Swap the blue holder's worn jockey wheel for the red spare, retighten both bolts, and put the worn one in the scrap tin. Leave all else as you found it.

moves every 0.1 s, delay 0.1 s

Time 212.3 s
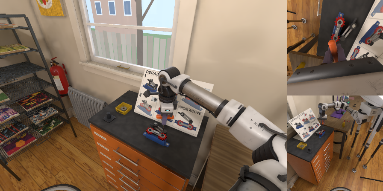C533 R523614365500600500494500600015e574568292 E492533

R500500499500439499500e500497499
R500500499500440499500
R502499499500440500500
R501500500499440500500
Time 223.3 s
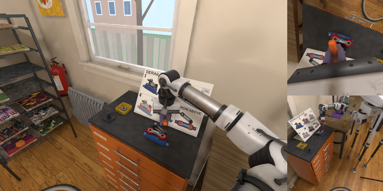C533 R524616364500600500400500492015e575574292 E492533

R500506500
hold
hold
R499501501499524500500
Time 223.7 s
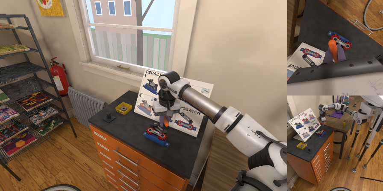C533 R524618365500600500402501480015e575575292 E492533

R499501500500548501500
R499501500500561501500
R499501500500562501500
R498501501500562500500
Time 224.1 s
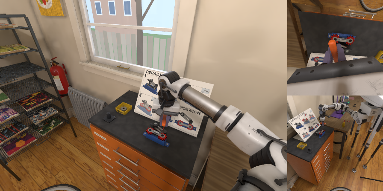C533 R524618365500600500405500532015e575573292 E492533

R499501501500561500500
R499501501500561500500
R500501501500561501500
R500501501500561501500
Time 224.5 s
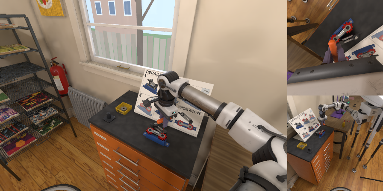C533 R523618365501600500474500597015e574568292 E492533

R500501502500561500500
R500501501500561500500
R500501501500561500500
R501501501500562500500
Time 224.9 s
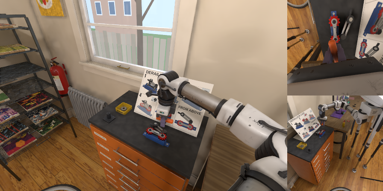C533 R523618366500600500548500588015e574564291 E492533

R501501501500562500500
R501501501500561500500
R501501501500561500500
R501501500500561500500
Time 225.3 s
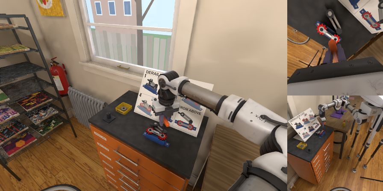C533 R524618366500600500600500510015e572557290 E492533

R501501500500561500500e500498498
R501501499501561500500
R501501500500557500500
R500498500500534500500e499493498
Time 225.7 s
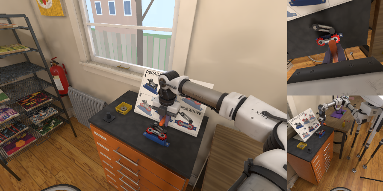C533 R524618366500600500579500439015e572555290 E492533

R500495500500505500500
R499494500500473500500
R499495500500452500500
R499499501500442500500
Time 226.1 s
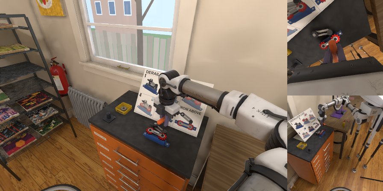C533 R524616366500600500576500435015e572556290 E492533

R499501501500440500500
R500500500500440500500
R499500499500440499500
R498500500500440499500e501507502
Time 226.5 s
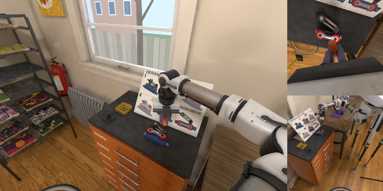C533 R524616366500600500599500513015e573562291 E492533

R499501500500439500500
R499500499500439500500
R500500498500440500500
R499500498500440499500
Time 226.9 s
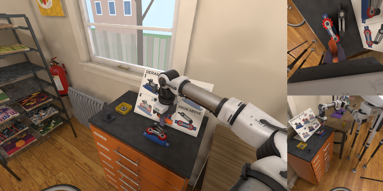C533 R523616366500600500563500577015e574564291 E492533

R499500499500440499500
R500500499500440500500
R501500500499440500500
R500500499499439499500
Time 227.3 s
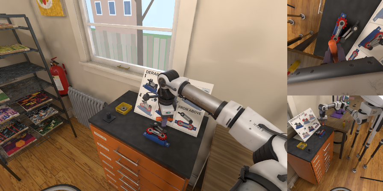C533 R523616365500600500473500596015e575570292 E492533

R500500499500439499500
R501500499500440500500
R502500499500440500500e501503499
R501500499500440499500
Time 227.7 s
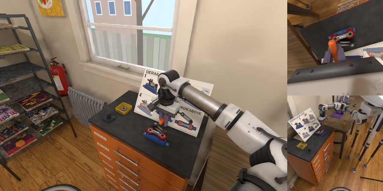C533 R523616365500600500415500552015e575573292 E492533

R501500500500444499500
R501503500500463500500
R501506500500485500500
R500505500
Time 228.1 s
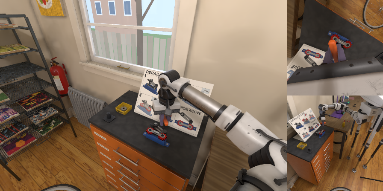C533 R524617365500600500402500482015e575574292 E492533

hold
hold
R500502500500524501500
R499502500500548501500
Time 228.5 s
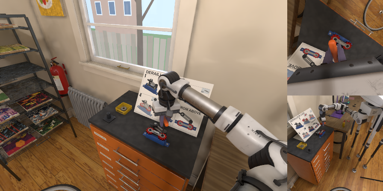C533 R524618365501600500402501482015e575574292 E492533

R499502500500560501500
R499502501499562500500
R499502502499562500500
R499502501500562500500
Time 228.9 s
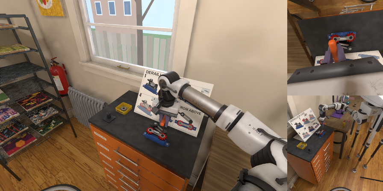C533 R523618365500600500420501561015e575571292 E492533

R499502501501562500500
R499502501501562500500
R500502501500562501500
R501502501500562501500
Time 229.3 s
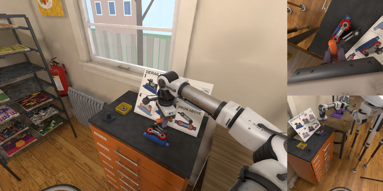C533 R523618365501600500484500599015e574567292 E492533

R501502501500562501500
R501502501500562500500
R501502501500562500500
R501502501500563500500
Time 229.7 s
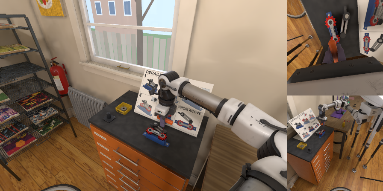C533 R523618366500600500565500576015e574563291 E492533

R501502501500563500500
R501502500500562500500
R501502500500562500500
R501502500500562500500e500499499
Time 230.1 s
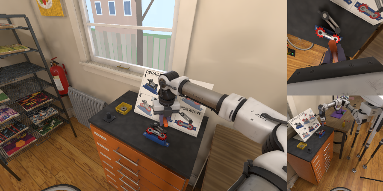C533 R524618366500600500600500499015e572557290 E492533

R501502499500562500500
R500502499500557500500e501502500
R500499500500534500500e502505500
R500496501499505500500e503511502
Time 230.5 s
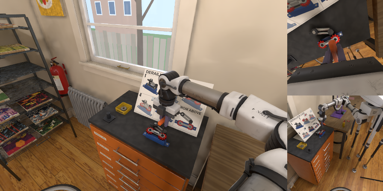C533 R524618366501600500565500424015e572555289 E492533

R500495501499474501500e504513502
R499496500500453500500e504514502
R500499500501442500500e504514501
R499501501500440500500e502509501
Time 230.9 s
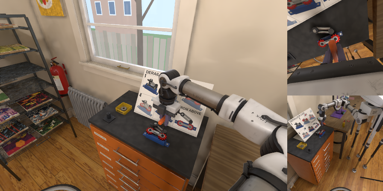C533 R524617366500600500582500442015e573560290 E492533

R499500500500440500500
R498500499500440499500
R498500499500439499500
R499500500500439500500
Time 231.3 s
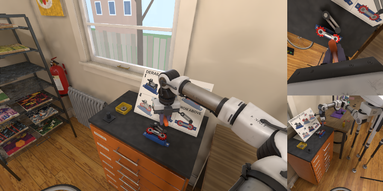C533 R523616366500600500594500534015e574565292 E492533

R500500499500440500500
R500500499500440500500
R499500499500440499500
R499500499500440499500
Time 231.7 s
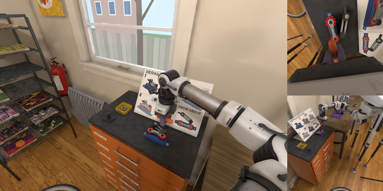C533 R523617365500600500546500589015e574569292 E492533

R500500499500440500500
R501500499499439500500
R501500498500439499500
R500500499500440499500e501495497
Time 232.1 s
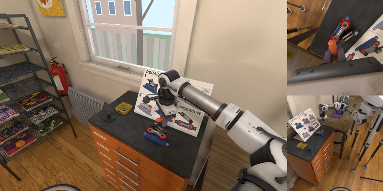C533 R523616365500600500463500593015e575572293 E492533

R501500499500440500500
R502500500499440500500e501498498
R502501500500440500500
R501501500500444499500
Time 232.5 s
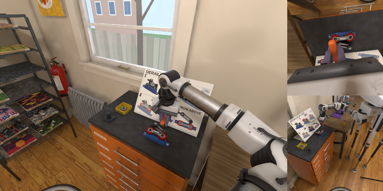C533 R524617365500600500406500533015e575572292 E492533

R500503500500463499500
R499505500
R500505500500497500500
hold
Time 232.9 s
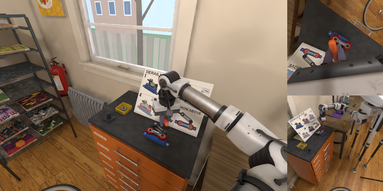C533 R524618365501600500402501480015e575574292 E492533

hold
hold
R499502500500525500500
R499502500500549500500
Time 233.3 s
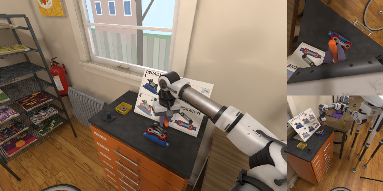C533 R524618365500600500402500481015e575574292 E492533

R499502500500561501500
R499502501500562501500
R499502501500562501500
R499502501500562500500
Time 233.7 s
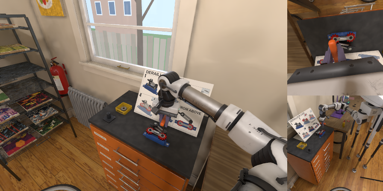C533 R523618365500600500414500551015e575571292 E492533

R500502501500563501500
R500502501500563501500
R500502501500562501500
R500502501500562500500
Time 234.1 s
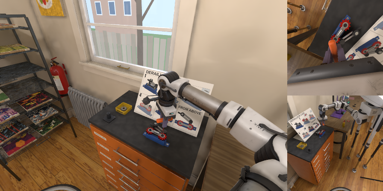C533 R523618365500600500484500599015e574567291 E492533

R500502501500563500500
R500502501500563500500
R501502501500562501500
R501502501500562501500
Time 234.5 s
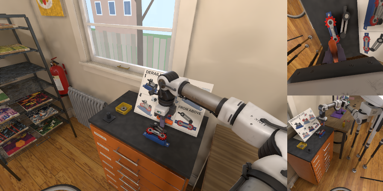C533 R523618366500600500565499576015e573562291 E492533

R502502500500562501500
R501502501499563500500
R501502501499563500500e498494500
R501502500500563500500e501504501
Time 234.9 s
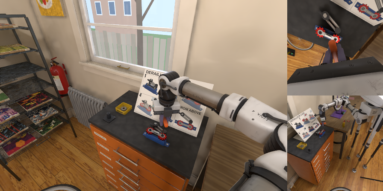C533 R524618366500600500600500500015e572556290 E492533

R501502500500562500500
R501501500500558500500e500497498
R500498500500535500500e502503499
R500495500500505500500
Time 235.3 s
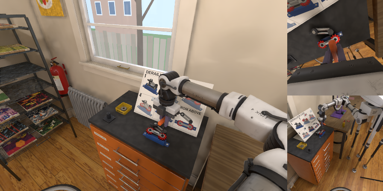C533 R524618366500600499566499425015e572555290 E492533

R499495500500474500500e504512501
R499497500500453500500
R499500501500442500500
R500500501500440500500e502508501
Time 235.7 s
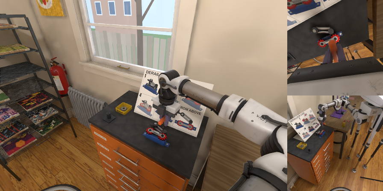C533 R524617366500600500587499451015e573561291 E492533

R499500501500440500500
R499500499500440500500
R499500499500440500500
R499500500500440500500
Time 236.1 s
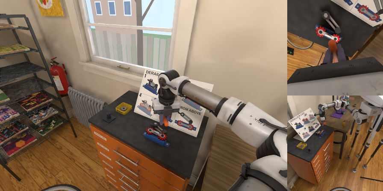C533 R524617366500600500597500524015e574564291 E492533

R499500499500439499500
R498500499500439499500
R500500499500440500500
R500500498500440500500
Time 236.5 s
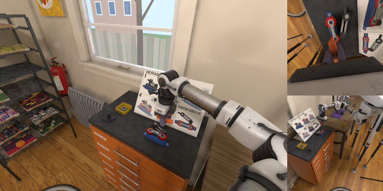C533 R523617366501600500545500589015e574568292 E492533

R501500498500440500500
R500500498500440499500
R500500499500440499500
R500501500499439500500e500500500
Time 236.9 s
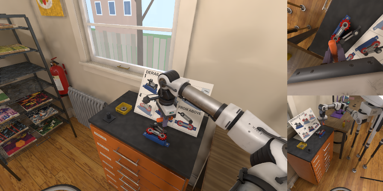C533 R523617365500600500463500593015e575572292 E492533

R501500500499439500500e500494498
R502499499500440500500
R502500500500440500500
R501501500500444499500
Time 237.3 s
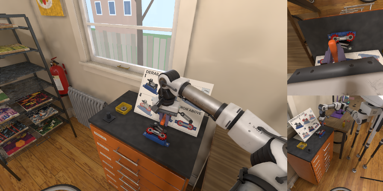C533 R524616365500600500406500533015e575572292 E492533

R500504500500463499500
R499506500
R500505500500497500500
hold
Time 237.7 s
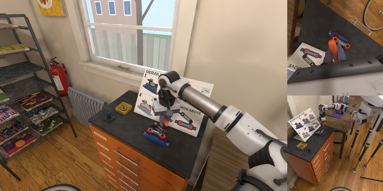C533 R524618365501600500402501480015e575574293 E492533

hold
R500502500500525501500
R500501500500549501500
R498501500500561500500
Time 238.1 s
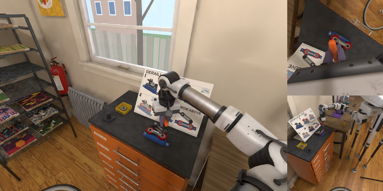C533 R524618365500600500401500490015e575574292 E492533

R498501500500562500500
R498501501500562500500
R499501501500561501500
R500501501500561501500
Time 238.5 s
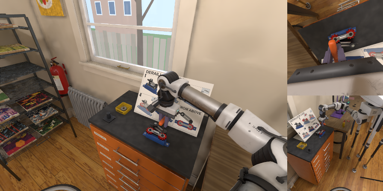C533 R523618365501600500428500569015e575570292 E492533

R500501501500561501500
R500501501500561501500
R500501502500561500500
R500501501500562500500
